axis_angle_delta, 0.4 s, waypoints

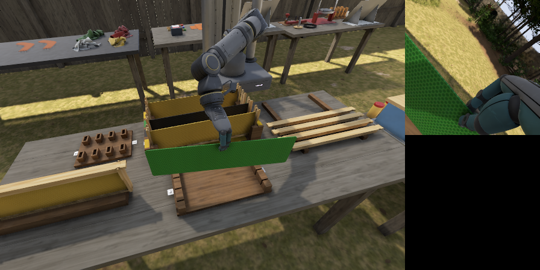R 634 -252 229, 12 0 -99, 99 0 12, 0, tips 14 35 105, 17 46 106, 4 44 105. Base. Camera 971 -385 613, -71 16 -69, 25 97 -3

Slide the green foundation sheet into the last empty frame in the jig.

position: -15.3 0.0 7.0; rotation: 0.76 0.61 0.22 1.6; thumb: 0.2 1.1 -0.4; index: 0.0 -0.6 -0.2; middle: 0.0 -0.4 -0.2
base: 0.0 0.0 0.0
